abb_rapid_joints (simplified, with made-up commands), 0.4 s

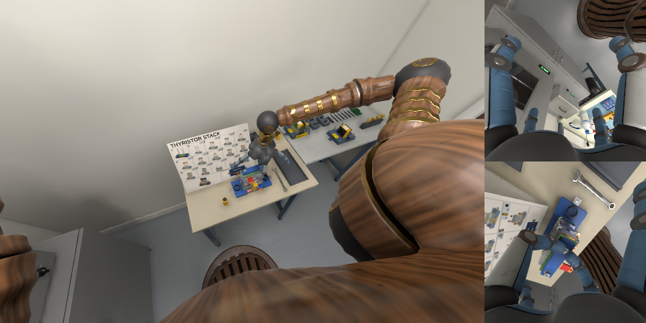R joints 64 95 -115 132 77 -68 -95, 483 -282 176, -1 0 -100, -96 26 1, 7, tips 0 -13 163, 137 0 164, 0 13 163, -140 0 163. L joints 7 110 60 143 -125 -90 -66, 128 526 514, 0 0 -100, 0 -100 0, 195, tips 0 110 179, 110 0 179, 0 -110 179, -110 0 179. Torso joints 481. Base. Head -22 55. Camera 103 -28 855, 53 -22 -82, -38 -93 0
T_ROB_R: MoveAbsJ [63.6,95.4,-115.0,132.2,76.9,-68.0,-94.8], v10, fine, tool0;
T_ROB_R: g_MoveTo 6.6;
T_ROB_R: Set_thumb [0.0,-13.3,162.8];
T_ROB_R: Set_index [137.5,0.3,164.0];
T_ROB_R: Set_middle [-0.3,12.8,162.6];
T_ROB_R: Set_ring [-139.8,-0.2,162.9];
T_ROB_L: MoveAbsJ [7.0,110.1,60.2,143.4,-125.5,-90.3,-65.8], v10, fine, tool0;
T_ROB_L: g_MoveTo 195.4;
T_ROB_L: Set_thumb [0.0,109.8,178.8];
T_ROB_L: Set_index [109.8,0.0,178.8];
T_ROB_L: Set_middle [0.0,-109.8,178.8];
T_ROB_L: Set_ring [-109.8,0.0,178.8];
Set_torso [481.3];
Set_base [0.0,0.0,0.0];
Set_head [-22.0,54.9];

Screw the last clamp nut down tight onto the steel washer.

T_ROB_R: MoveAbsJ [64.4,94.0,-114.0,132.4,76.1,-69.7,-79.9], v20, fine, tool0;
T_ROB_R: g_MoveTo 0.0;
T_ROB_R: Set_thumb [0.0,-9.4,159.8];
T_ROB_R: Set_index [138.6,-0.2,163.7];
T_ROB_R: Set_middle [-0.3,7.1,159.3];
T_ROB_R: Set_ring [-137.5,-0.2,164.1];
T_ROB_L: MoveAbsJ [6.9,110.2,59.8,143.2,-125.8,-90.5,-65.7], v10, fine, tool0;
Set_torso [478.8];
